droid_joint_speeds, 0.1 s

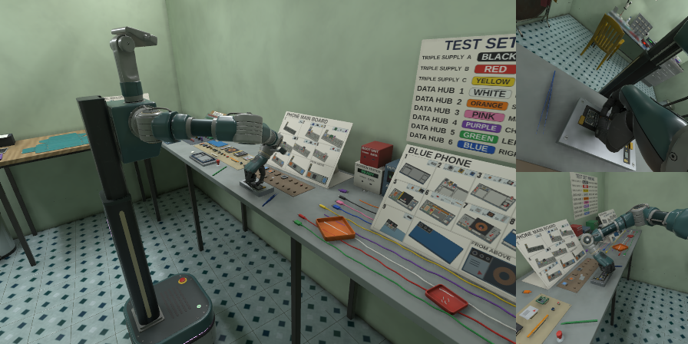R joints 89 49 -111 89 -65 99 42, 423 -250 22, -5 -2 -100, -100 7 5, 0, tips 17 38 106, 19 55 108, 7 44 71, -10 41 63, -21 40 57. Torso joints 694. Base. Camera -192 -1189 565, 51 76 -39, 82 -58 -5

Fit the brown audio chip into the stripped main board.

[0.00, 0.00, 0.00, 0.00, 0.00, 0.00, 0.00, 1.00, 0.000, 0.000, 0.000, 0.000, 0.000, 0.000, 0.000, 0.000, 0.000, 0.000, 0.000, 0.000, 0.000, 0.000, 0.000, 0.000, 0.000, 0.000, 0.00]
